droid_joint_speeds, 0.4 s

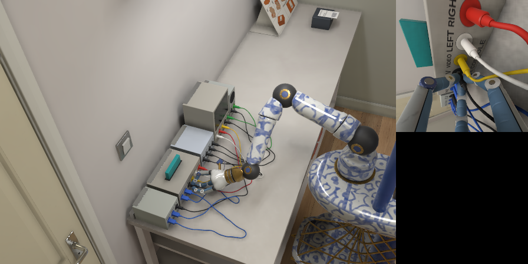R joints 11 69 53 110 14 -56 152, 645 298 867, 85 34 -40, -50 30 -81, 7, tips 0 -13 145, 10 6 145, -9 5 145. Torso joints 513. Base. Camera 68 1230 2287, 35 -61 -71, -90 -43 -8

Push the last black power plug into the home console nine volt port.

[-0.06, 0.02, 0.00, -0.08, 0.09, -0.05, -0.02, 0.92, 0.000, 0.019, -0.013, -0.022, -0.015, -0.023, 0.021, -0.013, -0.021, 0.000, 0.000, 0.000, 0.000]
